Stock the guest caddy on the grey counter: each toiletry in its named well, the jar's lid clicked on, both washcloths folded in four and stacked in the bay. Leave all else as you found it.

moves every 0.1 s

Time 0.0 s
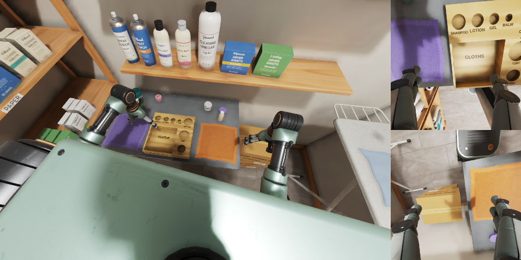C563 R581657308500600500403500526126t500425646i512574647m488574647e562626236 L425659341500600500597500475126t500575645i512426647m488426647e394609268

R500499499 L500499499t500499500i500501500m500501500
L498491493t500491500i500509500m500509500
L495479483501500500500t500488500i500512500m500512500
L493475474t500489500i500511500m500511500
L492478470t500492500i500511500m500511500
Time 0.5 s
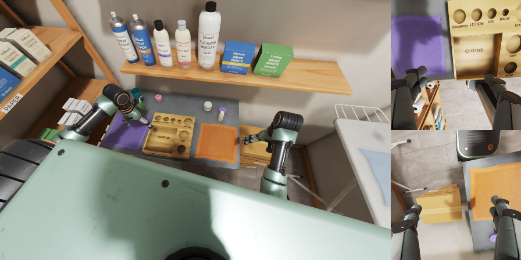C563 R581657308500600500403500526126t500425646i512574647m488574647e562625236 L423651333500600501597500475107t500563646i512439647m488439647e383598265

L495485476499500500500t500493500i500511500m500511500
R501500499 L499494488t500494500i500511500m500511500
Lt500494500i500511500m500511500
L501499500t500494500i500510500m500510500
Lt500493500i500504500m500504500
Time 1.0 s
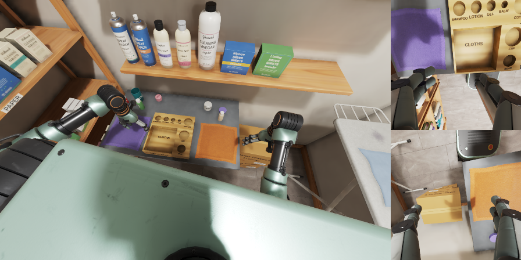C563 R581658308500600500403500526126t500425646i512574647m488574647e562625236 L422649329500600500597500475082t500553646i512454647m488454647e374586265

Lt500492500i500504500m500504500
Lt500497500i500501500m500501500
L500498497t500494500i500508499m500508499
Lt500499500i500501500m500501500
Lt500496500
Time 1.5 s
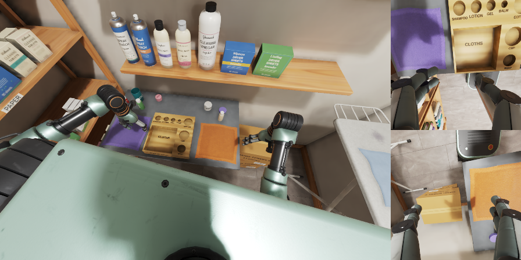C563 R581658308500600500403500526126t500425646i512574647m488574647e562625236 L422649328500600500597500475071t500546646i512459647m488459647e374584265

Lt500493499i500504500m500504500
Lt500498500i500499500m500499500
B500501498
Lt500502500 B500507489
B500519472
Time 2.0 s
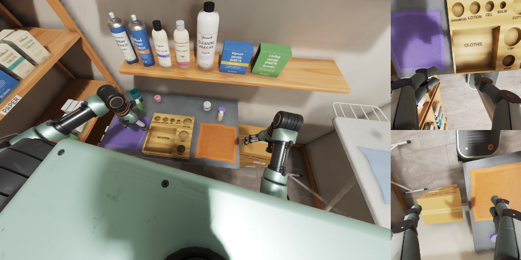C563 R581658309500600500403500526126t500425646i512574647m488574647e561626236 L422649329500600500597500475069t500544646i512458647m488458647e373584266

B501531455
B502538443
B502541438
B502541439
B501534449
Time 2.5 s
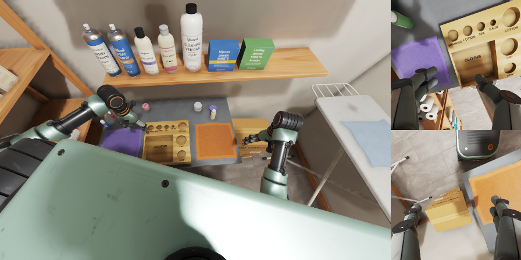C563 R581657309500600500403500526126t500425646i512574647m488574647e565625237 L422649329500600500597500475070t500544646i512458647m488458647e376585262

B501525461
B500512480
hold
hold
hold
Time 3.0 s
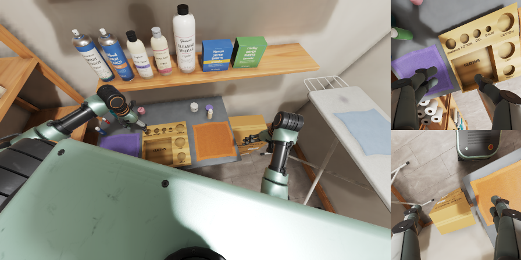C563 R581658308500600500403500526126t500425646i512574647m488574647e562626236 L422648328500600500597500475070t500544646i512458647m488458647e373585266

hold
hold
hold
hold
hold
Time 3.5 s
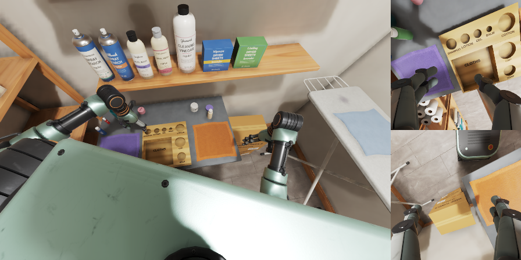C563 R581657308500600500403500526126t500425646i512574647m488574647e562625236 L422649328500600500597500475070t500544646i512458647m488458647e374584265

hold
R501502499 L500501499
R500508499e500508501 L500508499e501510500
R500516499e500517501 L500516499e500518500
R500522499e500522500 L501522499e502525499
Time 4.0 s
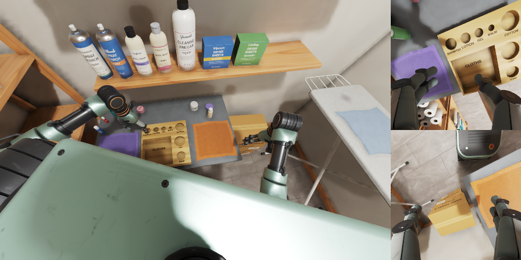C563 R581658309500600500403500526126t500425646i512574647m488574647e562624236 L422649329500600500597500475070t500544646i512458647m488458647e374584265

R501524499e500521499 L501524499e504528498
R501524498e500521499 L501523499e503527498
R501522498e500521500 L501520499e501523500
R500520499e500521501 L500519499e500521501
R500519500e500520501 L500519499e500521500
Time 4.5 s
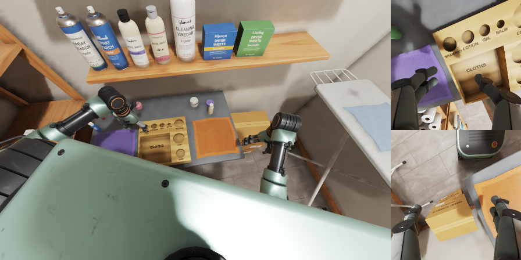C563 R581659308500600500403500526126t500425646i512574647m488574647e562624236 L422650329500600500597500475070t500544646i512458647m488458647e375586265

R500519500e500520501 L500519499e500521500
R501514499e501520502 L501514499e497515503
R501507499e501514502 L501506498e496506504
hold
hold
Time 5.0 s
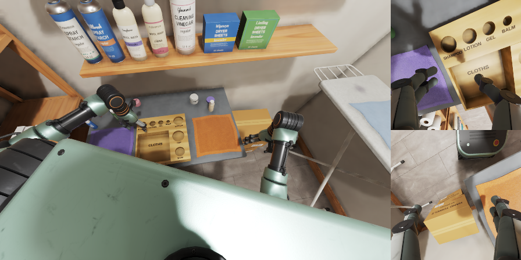C563 R581657309500600500403500526126t500425646i512574647m488574647e562625236 L422648328500600500597500475070t500544646i512458647m488458647e373584266

hold
R500500498 L500500499
hold
L497498500500506501500
L494496501499515503500
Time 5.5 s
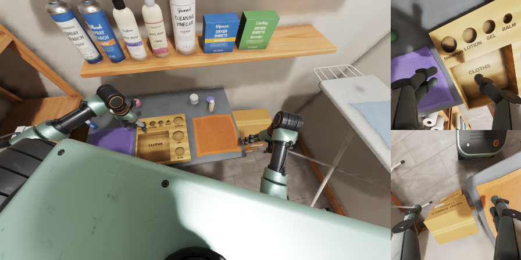C563 R581657308500600500403500526126t500425646i512574647m488574647e562625236 L421649329499600500596501471070t500544646i512458647m488458647e373584266

L492499504499523504500
L490503506499530505500
L489505507499532506500
L490506509500533506500
L491507510500534506500
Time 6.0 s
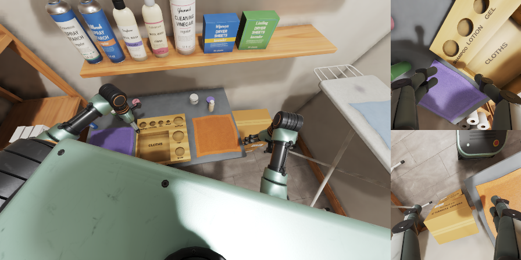C563 R581658308500600500403500526126t500425646i512574647m488574647e562626236 L415651333489599502562508422070t500544646i512458647m488458647e378592265

L492508511500533507500
L494508514500533508500
L495507515500534508500
L496507517501534507500
L497508519502533508500
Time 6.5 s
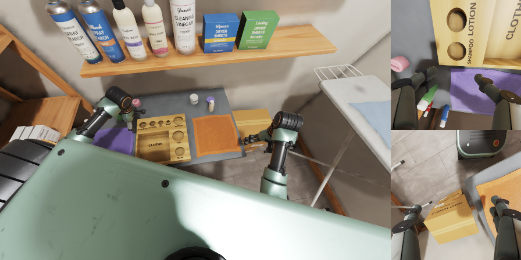C563 R581658308500600500403500526126t500425646i512574647m488574647e562625236 L412655341480597510510513401070t500544646i512458647m488458647e386602264

L498507522502534508500
L499506523502534509500
L499506525503534509500
L499506525504533508500
L498506525504533507500
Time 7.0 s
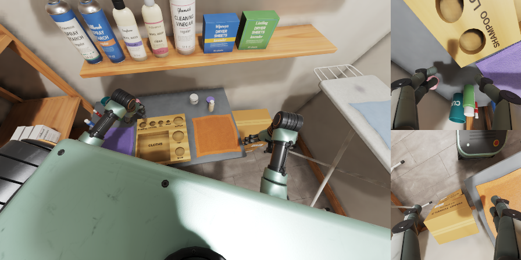C563 R581658308500600500403500526126t500425646i512574647m488574647e562626236 L410659355477593528449513415070t500544646i512458647m488458647e393608265

L497505524504533507500
L495504523504532506500
L493504523504533505500
L490503521503533504500
L488501519502532503500
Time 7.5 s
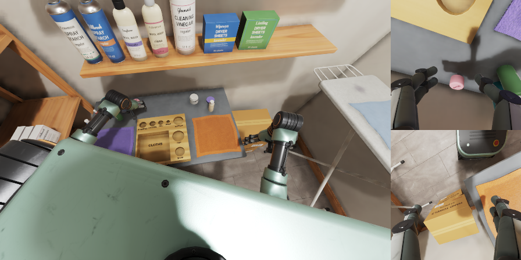C563 R581658308500600500403500526126t500425646i512574647m488574647e562626236 L407662369493589545406509467070t500544646i512458647m488458647e389605266

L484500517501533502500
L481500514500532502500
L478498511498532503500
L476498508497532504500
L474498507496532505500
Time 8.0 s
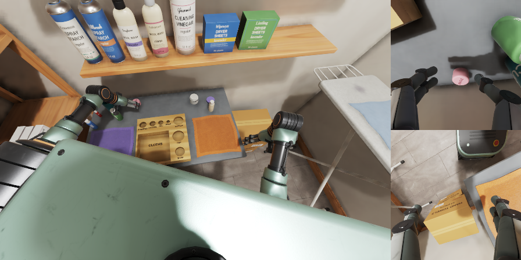C563 R581658308500600500403500526126t500425646i512574647m488574647e562626236 L395663376514591540403505525070t500544646i512458647m488457647e384596273

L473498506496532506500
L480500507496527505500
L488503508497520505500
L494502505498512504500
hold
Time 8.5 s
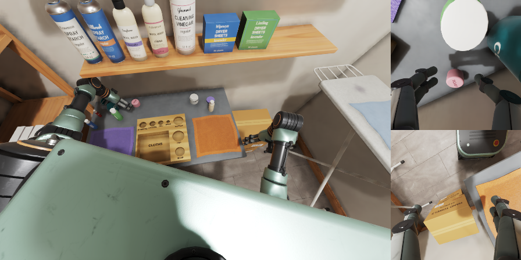C563 R581658308500600500403500526126t500425646i512574647m488574647e562625236 L387664379520594527419501558070t500544646i512458647m488457647e390596285

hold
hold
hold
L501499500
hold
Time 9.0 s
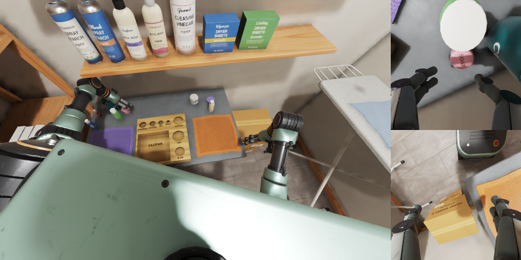C563 R581658308500600500403500526126t500425646i512574647m488574647e562626236 L387664379520594527419500558070t500544646i512458647m488457647e390596286

hold
L501498499
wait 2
L508496498504493499500t500493500i500507500m500507500
L516495497507485499500t500497500i500502500m500502500
L521497493510478499500t500486498i500510499m500510499
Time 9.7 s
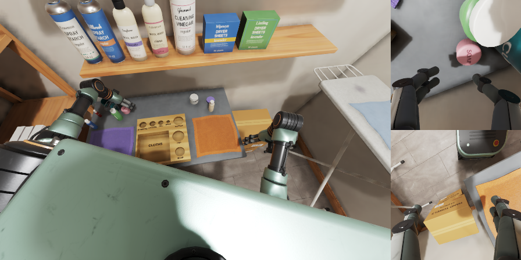C563 R581658308500600500403500526126t500425646i512574647m488574647e562625236 L391663379517592534413498549062t500540646i512461647m488461647e388596281

L525499491511473500500t500495500i500505500m500505500
L526499488511472500500t500495500i500505500m500505500
L524498486510472500500t500494500i500505500m500505500
L522497482508472501500t500499500i500501500m500501500
L519494474506469502500i500501500m500501500
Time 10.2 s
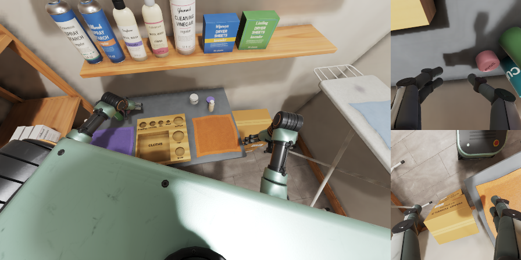C563 R581658308500600500403500526126t500425646i512574647m488574647e562626236 L404662372490584554401492494047t500531645i512468646m488468646e387602266

L514489466505465502500
L504484460503465501500
L495482456500465499500
L482483457498467497500
L471486463498468496500
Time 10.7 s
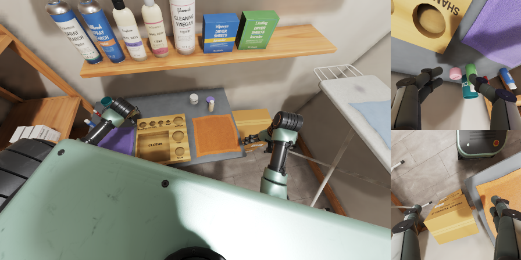C563 R581658308500600500403500526126t500425646i512574647m488574647e562626236 L402655353462583542419493441048t500533645i512468646m488468646e388605258

L460490471498468496500
L451495480499468496500
L445498489500468496500
L442501495501470497500
L446503499502474498500
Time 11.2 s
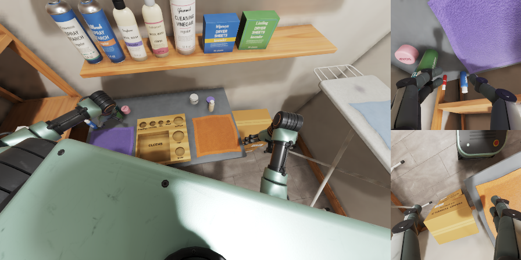C563 R581658308500600500403500526126t500425646i512574647m488574647e562625236 L373654342451586514469497405048t500533645i512468646m488468646e371580264

L452505502502479499500
L458507503502484499500
L470507502501491500500
L485503501501496500500
L496500499
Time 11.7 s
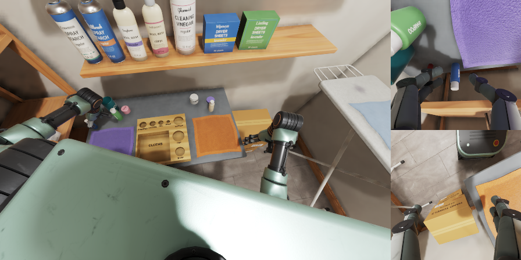C563 R581658308500600500403500526126t500425646i512574647m488574647e562626236 L357657344450587505490500400048t500533645i512468646m488468646e372579267

hold
hold
L491505500t500495500i500505500m500505500
L481511501
L477513502i500505500m500505500
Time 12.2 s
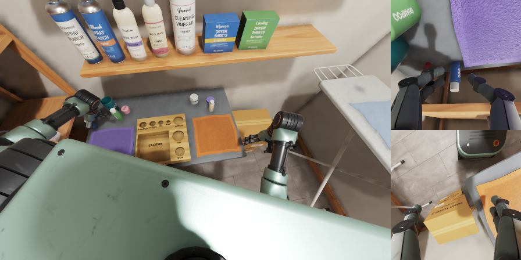C563 R581658308500600500403500526126t500425646i512574647m488574647e562626236 L351661344450587505490500401041t500529645i512471646m488471646e372581267

L477513502t500497500
L478512502500500501500t500491498i500507499m500507499
L482509501t500497500i500502500m500502500
L490505500t500501500i500499500m500499500
Lt500504501
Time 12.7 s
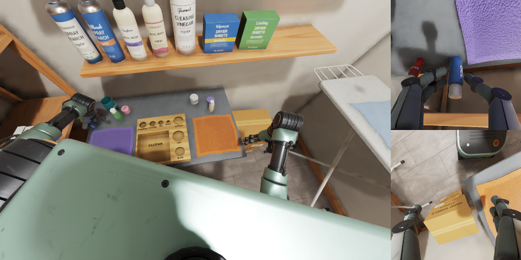C563 R581658308500600500403500526126t500425646i512574647m488574647e562626236 L342666345450586505490500400034t500525645i512475646m488475646e376587268

L500498499
Li500499500m500499500
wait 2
Lt500496500i500504500m500504500
hold
Lt500496500i500504500m500504500
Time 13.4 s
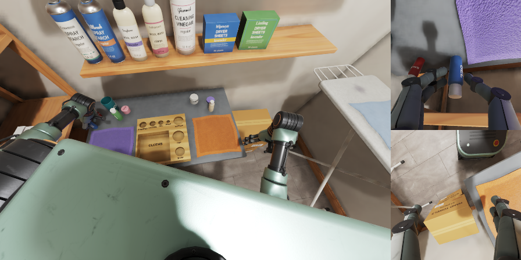C563 R581658308500600500403500526126t500425646i512574647m488574647e562626236 L342666345450586505490500401030t500524645i512476646m488476646e376587268

Lt500496500i500504500m500504500
Lt500496500i500504500m500504500
Lt500496500i500504500m500504500
Lt500496500i500504500m500504500
Lt500501500i500504500m500499500
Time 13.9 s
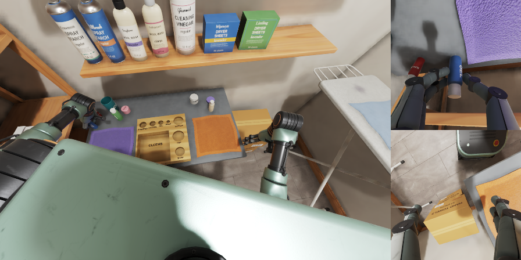C563 R581658308500600500403500526126t500425646i512574647m488574647e562626236 L342666345450586505490500401023t500520646i512481647m488480647e376587268

Lt500499500i500501500m500501500
Lt500494498i500503499m500504499
Lt500489496i500505498m500507498
Lt500492497i500504498m500506498
L507493498500501500500i500505498m500506498
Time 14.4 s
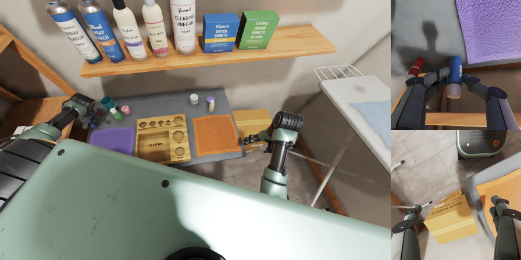C563 R581658308500600500403500526126t500425646i512574647m488574647e562626236 L342666345450586505490500401021t500519645i512481646m488480646e376587268

L517483496500503500500t500493498i500506498
L533479493500506500500m500507498
L551483490500510500500t500492497
L561488491500513500500t500491497i500507498
L560491494500514500500t500490497m500508498
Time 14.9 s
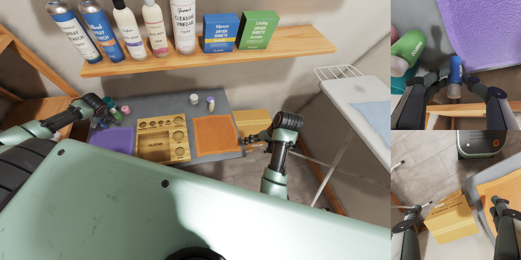C563 R581658308500600500403500526126t500425646i512574647m488574647e562626236 L366658342451586514473500404021t500519645i512482646m488480646e370577265

L557491497500517499500i500508498
L558488500500521499500
L560486503500524500500t500490496m500509497
L563484505500527500500
L560483506500528500500
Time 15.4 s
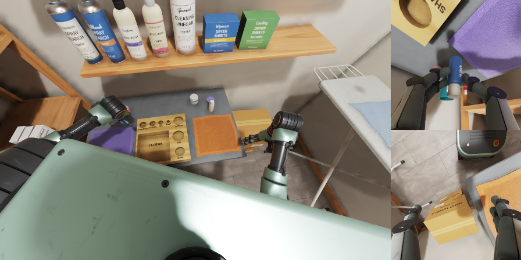C563 R581658308500600500403500526126t500425646i512574647m488574647e562626236 L398652344462586533434500424020t500518645i512482646m488481646e376590260

L557484506500527500500
L554487504500525500500
L558489503500525500500
L562491501500526500500
L564494500500526500500
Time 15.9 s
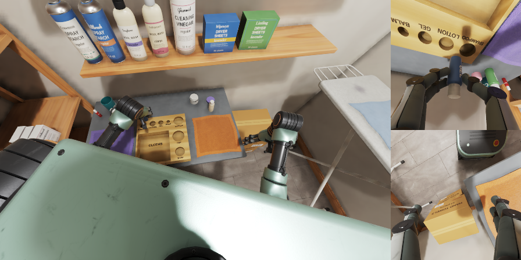C563 R581658308500600500403500526126t500425646i512574647m488574647e562626236 L427646347479586546409500459020t500518645i512482646m488481646e398613255

L557500498500523500500
L545508498500517500500
L527510498501510500500
hold
L501501499
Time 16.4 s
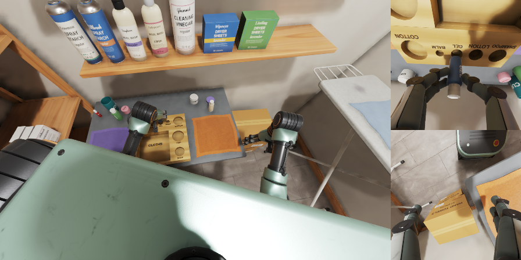C563 R581658308500600500403500526126t500425646i512574647m488574647e562626236 L446649347491586550401499484020t500518645i512482646m488481646e423625248

hold
hold
hold
L500503497500501499500
L499507496
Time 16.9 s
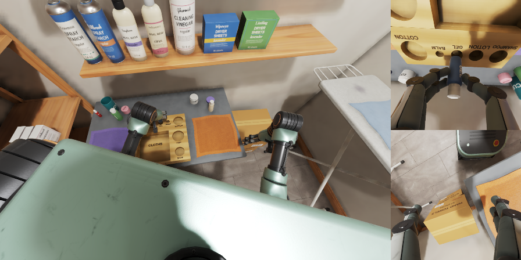C563 R581658308500600500403500526126t500425646i512574647m488574647e562626236 L446650347492586550401500484020t500518645i512482646m488481646e422624248

L499509496501500499500
L499509497
L500509498
L500509499
L500510499
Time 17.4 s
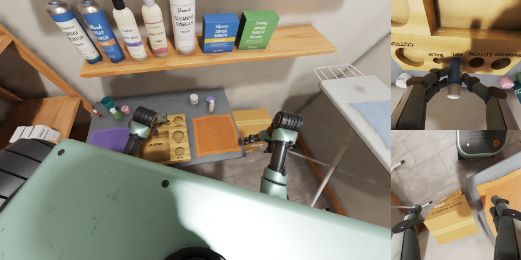C563 R581658308500600500403500526126t500425646i512574647m488574647e562626236 L446656346493586551401501484020t500518645i512482646m488481646e422624245

L500509499
L500505499
hold
hold
L500500499t500495499i500504499m500504499
Lt500500501i500501500m500501500
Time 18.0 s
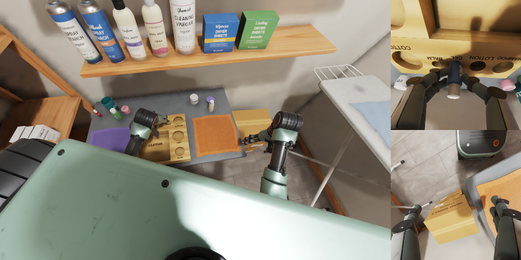C563 R581658308500600500403500526126t500425646i512574647m488574647e562626236 L446658346493586551401501484020t500518645i512482646m488481646e423624244

Lt500501500i500498500m500498500
Lt500502499i500497500m500497500
Lt500503499i500496500m500496500
Lt500509500i500492500m500492500
Lt500515500i500486500m500487500
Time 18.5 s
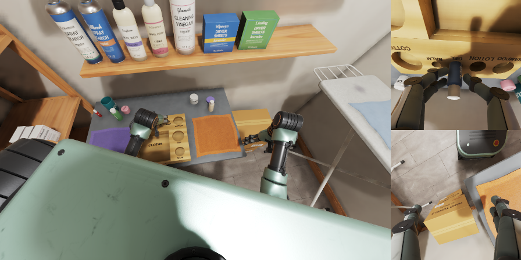C563 R581658308500600500403500526126t500425646i512574647m488574647e562626236 L446658346493586551401501484030t500523645i512477647m488476647e423624243

hold
Lt500508500m500493500
hold
hold
hold
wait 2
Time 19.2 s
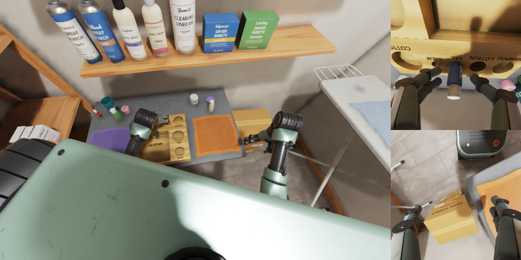C563 R581658308500600500403500526126t500425646i512574647m488574647e562626236 L446658346493586551401501484054t500536645i512465647m488465647e423624243

L500492496
L501482489
L503475481
L504470476
L508472480500504500500
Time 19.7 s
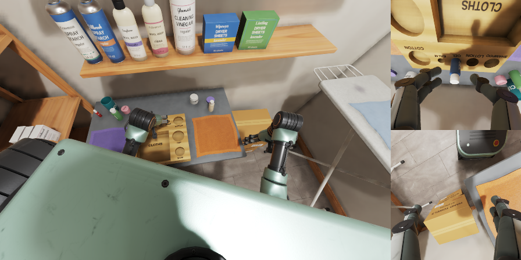C563 R581658308500600500403500526126t500425646i512574647m488574647e562626236 L448647338493586551401501485054t500536645i512465647m488465647e423624240

L516481494500511500500
L525492509500520500500
L534500522500528500500
L539508530500533500500
L542513533499535500500
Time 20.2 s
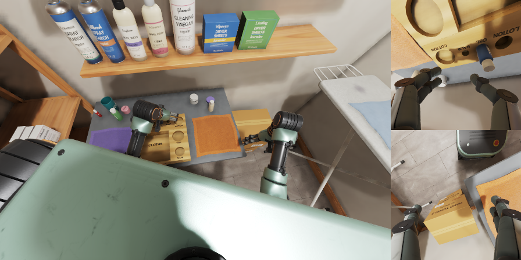C563 R581658309500600500403500526126t500425646i512574647m488574647e562625236 L465646347516586548405501531054t500536645i512465647m488465647e430626248

L545517536499536500500
L547521538498536500500
L546523538499537500500
L543521536500536500500
L539517533500535500500
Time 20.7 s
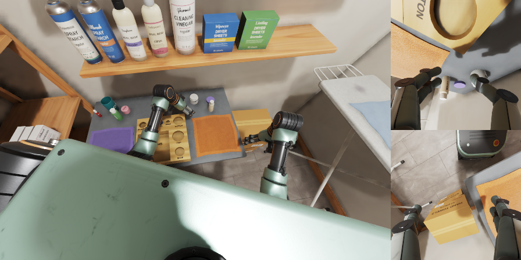C563 R581658308500600500403500526126t500425646i512574647m488574647e562625236 L490658367542587525445502584054t500536645i512465647m488465647e444624274

L536514530501534500500
L533511525502529500500
L532507518502522500500
R500499499 L525504511502514500500
L513501505501506500500
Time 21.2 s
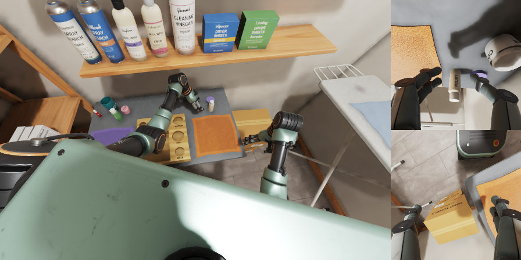C563 R580658308500600500403500526126t500425646i512574647m488574647e561626235 L506663378549587508484500599054t500536645i512465647m488465647e456612296

L501500500500501500500
hold
hold
hold
hold
L499500500
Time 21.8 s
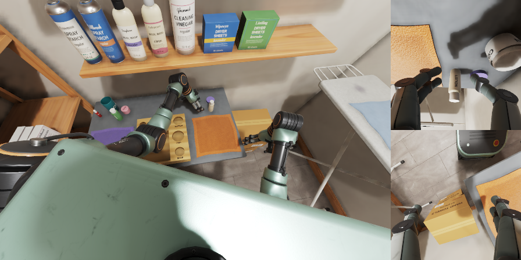C563 R581658308500600500403500526126t500425646i512574647m488574647e562625236 L506663378549587507484500599054t500536645i512465647m488465647e456612296

hold
hold
hold
L511501500t500495500i500505500m500505500
L523503502
L529503503t500499500i500501500m500501500
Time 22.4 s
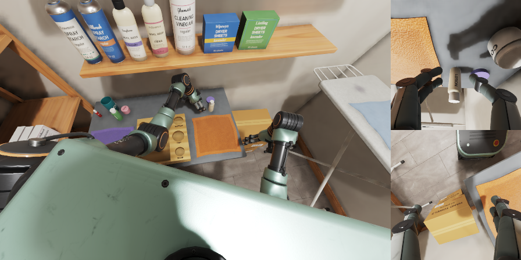C563 R581658308500600500403500526126t500425646i512574647m488574647e562626236 L511664379549587507485500599048t500533645i512468647m488468647e459610298

L529503504t500496499i500503499m500504499
L527503503501500499500t500499500i500501500m500501500
L522502502t500495499i500504499m500504499
L512501500t500492499i500506499m500506499
Lt500500501i500501500m500501500
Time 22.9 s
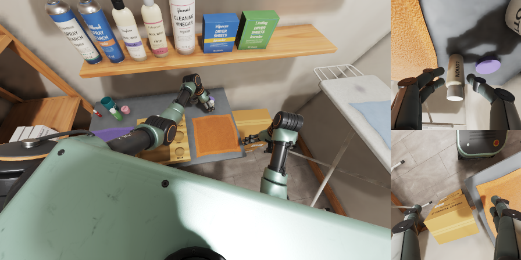C563 R581658308500600500403500526126t500425646i512574647m488574647e561626236 L523666381550586508485500599041t500529645i512471646m488471646e467604302

L500499499t500503501i500499501m500498501
Lm500497501
Lt500496500i500503500m500504500
Lt500495500i500505500
Lt500495500m500505500
